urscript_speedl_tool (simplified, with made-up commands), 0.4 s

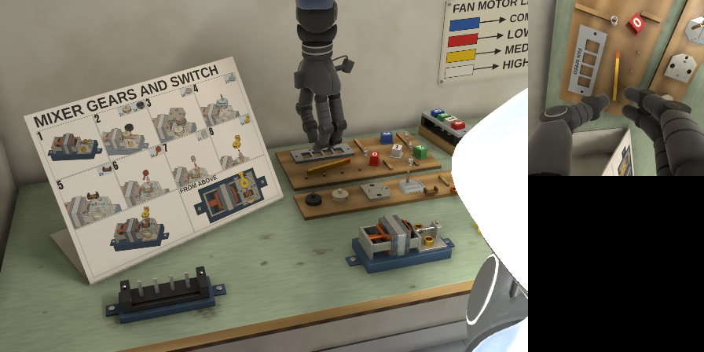R 87 571 1146, 1 100 0, 45 0 -89, 20, tips 0 -22 177, 15 21 178, -15 21 178. Base. Camera 662, -2 50 87, 100 5 0

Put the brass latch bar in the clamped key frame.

speedl(in_tool([0.002, 0.000, 0.080, 0.01, 0.01, 0.02]), a=5)
rq_move(222)
set_thumb([0.000, 0.000, 0.000])
set_index([0.000, 0.000, 0.000])
set_middle([0.000, 0.000, 0.000])
set_base([0.000, 0.000, 0.000])
